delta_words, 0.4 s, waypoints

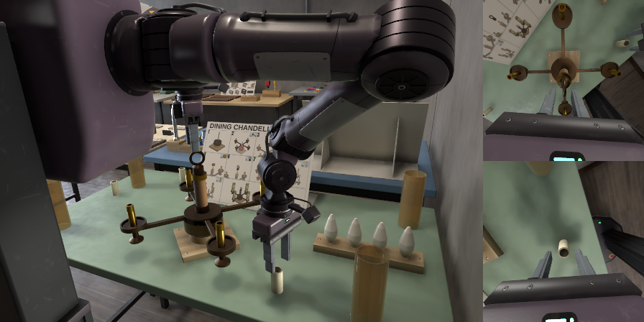R 57 446 601, 0 100 -1, -68 -1 -73, 46. L -135 237 817, -1 100 0, 22 0 -97, 29. Base. Camera 1308, -2 33 94, 100 5 0

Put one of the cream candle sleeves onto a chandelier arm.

R down 1 tipaway 0 L left 31 up 24 away 55 ccw 12 B500500500
